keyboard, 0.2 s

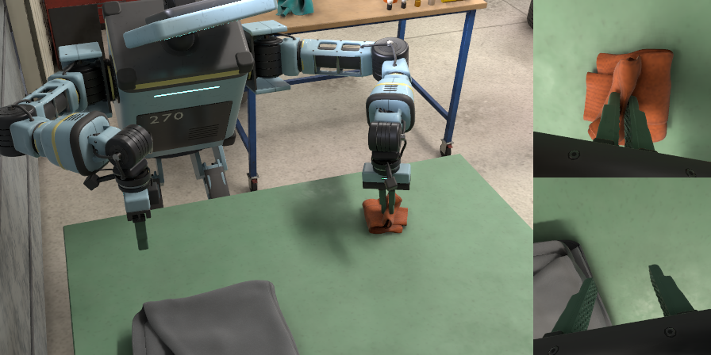R -264 927 1075, 2 100 -9, -24 9 97, 61. L 300 1050 1315, 13 99 -4, -96 13 24, 8. Base. Camera 1091, 0 59 81, 100 0 0

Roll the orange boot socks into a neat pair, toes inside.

L> a7 r10 k1 q2 l3 x2
